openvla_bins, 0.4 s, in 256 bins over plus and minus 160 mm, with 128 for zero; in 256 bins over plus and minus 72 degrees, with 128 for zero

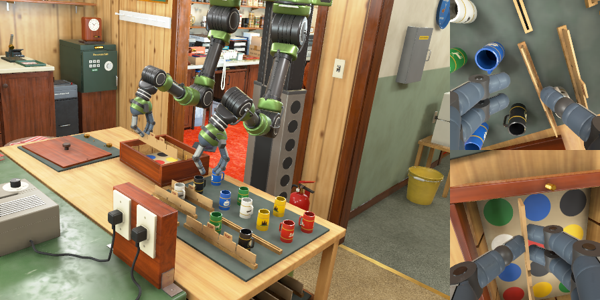R -331 -68 1743, 1 91 41, 75 -28 61, 0, tips 0 -6 144, 12 7 146, -12 7 146. L -48 64 1382, -9 94 34, -94 4 -34, 30, tips 0 24 145, 12 -23 146, -12 -23 146. Base. Camera 675, 9 -94 -34

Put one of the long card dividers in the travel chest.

127 138 132 128 128 128 0 128 128 128 128 128 128 128 128 128 128 128 128 128 128 128 61 128 128 128 128 128 128 128 128 128 128 128 128
